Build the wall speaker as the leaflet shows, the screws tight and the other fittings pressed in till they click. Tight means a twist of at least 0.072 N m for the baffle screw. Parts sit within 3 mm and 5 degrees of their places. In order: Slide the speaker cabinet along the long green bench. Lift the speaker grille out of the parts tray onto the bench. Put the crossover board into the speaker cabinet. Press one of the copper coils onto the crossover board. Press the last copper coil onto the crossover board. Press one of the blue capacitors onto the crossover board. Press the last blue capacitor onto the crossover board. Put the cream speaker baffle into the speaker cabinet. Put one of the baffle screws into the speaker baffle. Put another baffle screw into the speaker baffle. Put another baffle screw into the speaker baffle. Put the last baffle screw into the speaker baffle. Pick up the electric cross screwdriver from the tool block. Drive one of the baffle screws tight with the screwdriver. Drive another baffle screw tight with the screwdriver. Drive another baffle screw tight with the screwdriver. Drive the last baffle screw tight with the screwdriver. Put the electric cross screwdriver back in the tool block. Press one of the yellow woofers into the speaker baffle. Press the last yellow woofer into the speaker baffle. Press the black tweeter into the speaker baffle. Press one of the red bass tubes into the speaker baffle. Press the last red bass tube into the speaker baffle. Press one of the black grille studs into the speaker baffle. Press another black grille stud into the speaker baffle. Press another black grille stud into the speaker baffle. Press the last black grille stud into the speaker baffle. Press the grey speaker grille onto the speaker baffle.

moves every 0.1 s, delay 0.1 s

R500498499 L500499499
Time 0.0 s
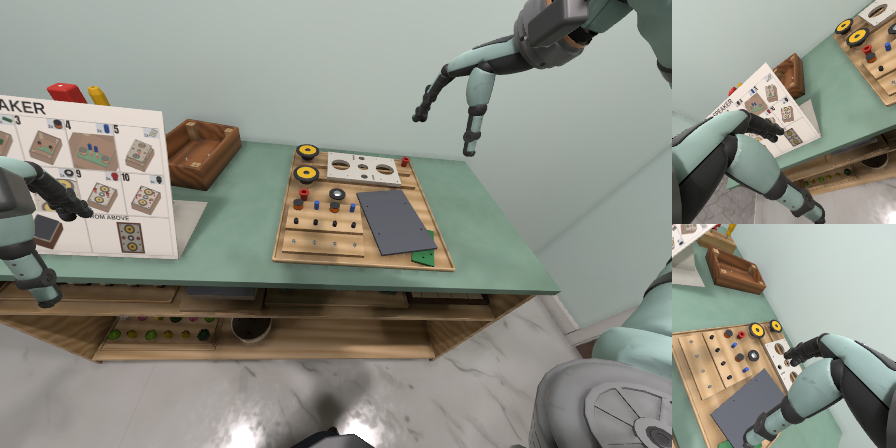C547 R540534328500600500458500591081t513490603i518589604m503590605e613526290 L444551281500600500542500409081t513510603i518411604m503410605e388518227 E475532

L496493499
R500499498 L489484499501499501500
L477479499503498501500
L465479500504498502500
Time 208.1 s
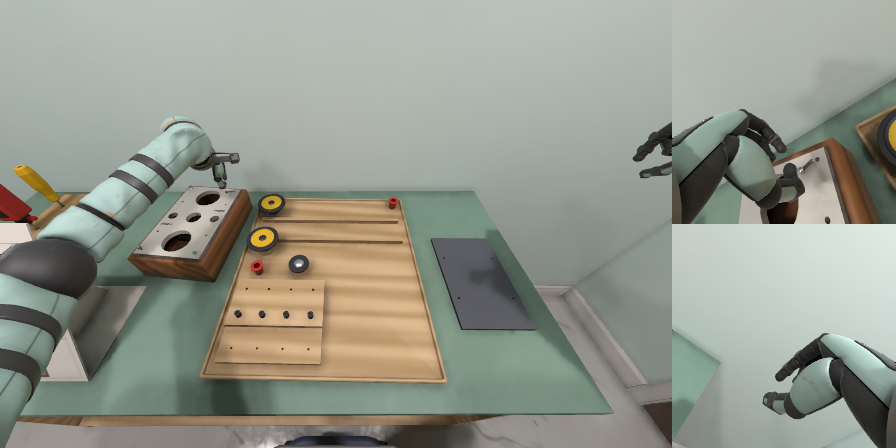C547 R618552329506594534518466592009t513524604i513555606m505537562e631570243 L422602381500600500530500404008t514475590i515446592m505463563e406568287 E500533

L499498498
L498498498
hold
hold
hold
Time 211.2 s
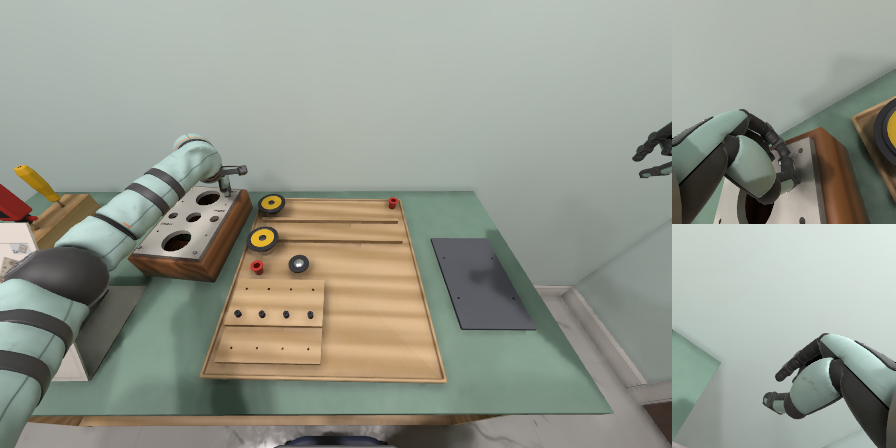C547 R618552329506594534518466592009t513524604i513555606m505537562e631570243 L422611381500600500537500407000t515468590i517456591m505463559e408572287 E500533

hold
hold
Lm500500498
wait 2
L499496498
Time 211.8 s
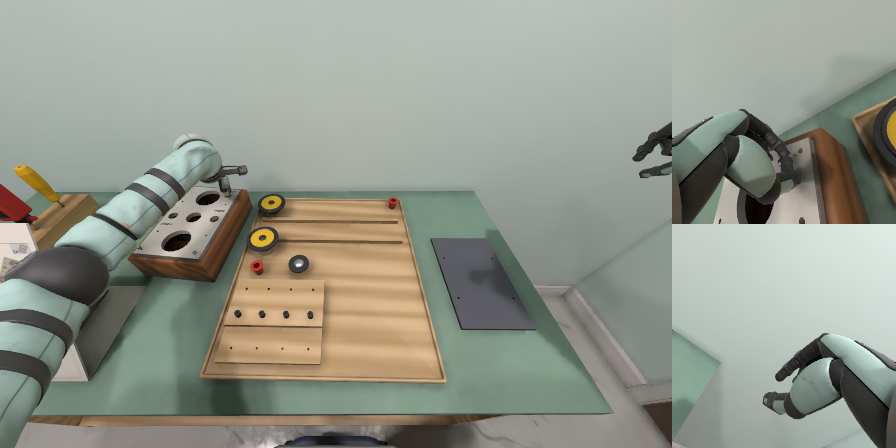C547 R618552329506594534518466592009t513524604i513555606m505537562e631570243 L422611381500600500537500407000t515468590i516456591m505463555e408572287 E500533

L499493498
L499491499
L499490499
L500490498
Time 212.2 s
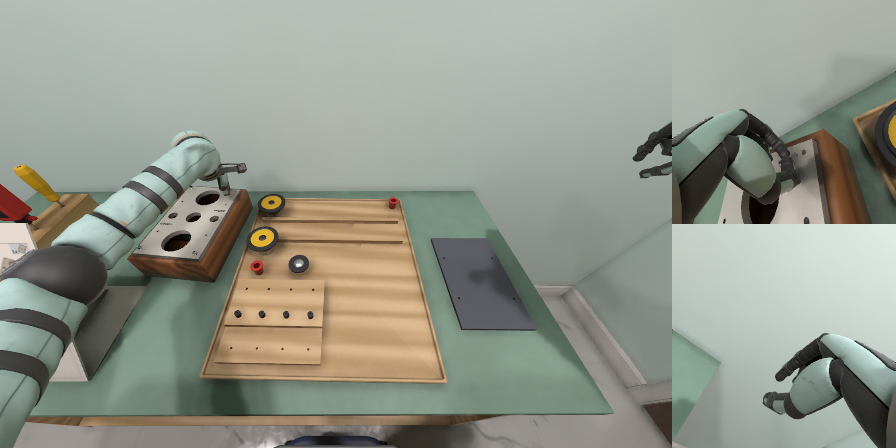C547 R618552329506594534518466592009t513524604i513555606m505537562e631570243 L422609381500600500537500407000t515467590i516456591m505463555e408571287 E500533

L500491498
hold
hold
hold
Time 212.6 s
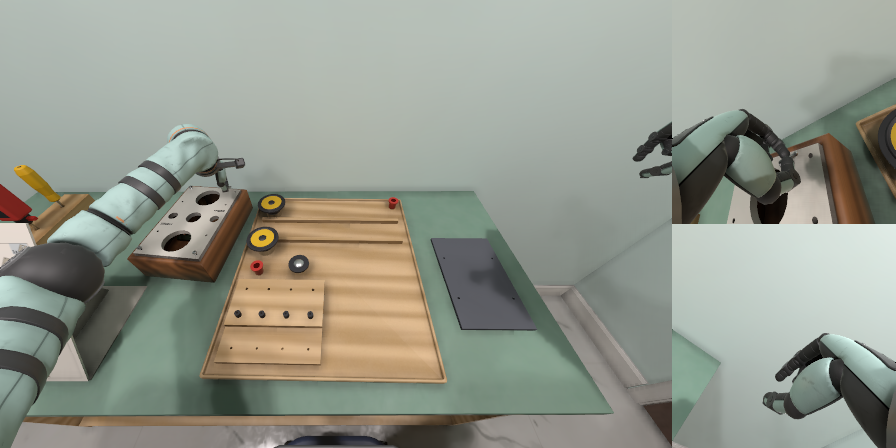C547 R618552329506594534518466592009t513524604i513555606m505537562e631570243 L422606381500600500537500407000t515467590i516456591m505463555e408570287 E500533

L500498499500502503500
L501497499499504507500
L502497500498505511500
L502498500498506513500
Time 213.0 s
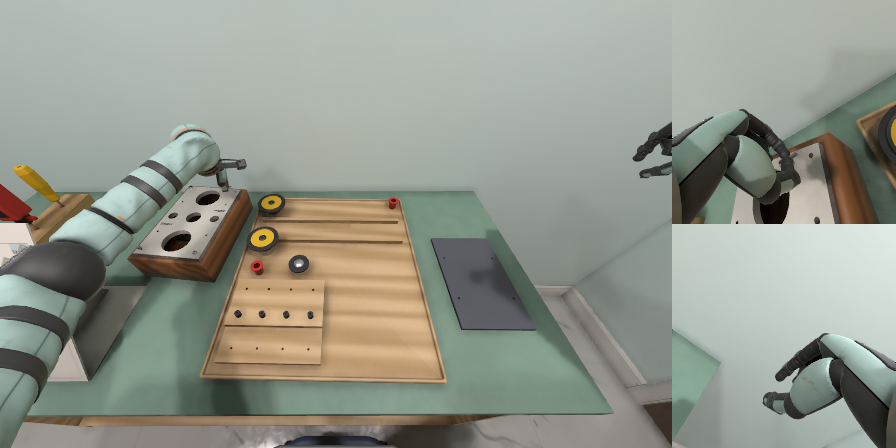C547 R618552329506594534518466592009t513524604i513555606m505537562e631570243 L422606381495600499534501406000t515467590i516456591m505463555e408569288 E500533

L502498499498507515500
L503498499497507515500
L503499500497507515500
L502499500497508515500
